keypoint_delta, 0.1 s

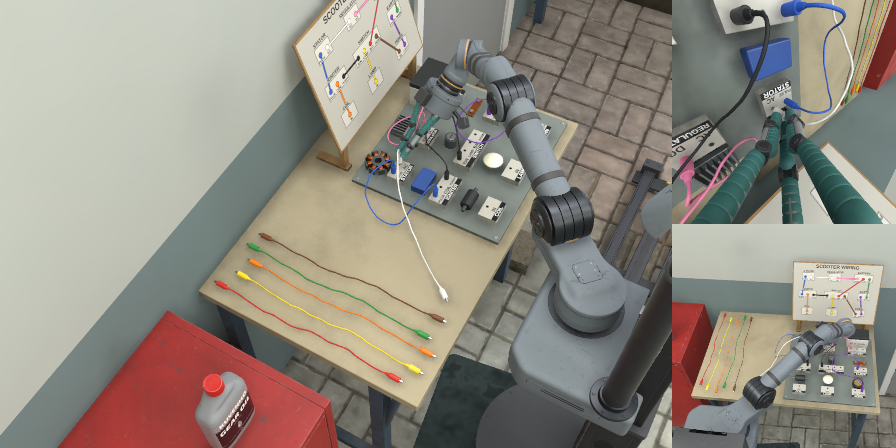R 75 1589 1340, -55 76 -34, 8 -36 -93, 9. Base. Camera 1653, -5 82 57, 100 6 0

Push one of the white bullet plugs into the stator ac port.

R500507500500498496500502504 B500500500
